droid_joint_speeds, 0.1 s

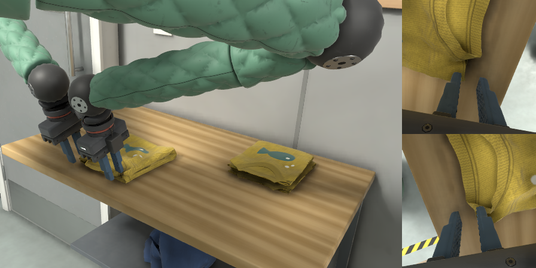R joints 81 33 -117 127 47 -74 15, 545 -48 855, 27 0 -96, 96 0 27, 22. L joints 87 36 -123 129 46 -69 17, 548 92 856, 28 0 -96, -96 0 -28, 22. Torso joints 782. Base. Camera -13 -658 1283, 78 51 -37, 56 -82 5

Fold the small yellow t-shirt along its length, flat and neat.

[-0.01, 0.01, 0.03, 0.02, 0.24, 0.02, -0.07, 0.80, 0.01, 0.02, 0.02, 0.01, 0.27, 0.06, -0.12, 0.80, 0.000, 0.000, 0.000, 0.00]
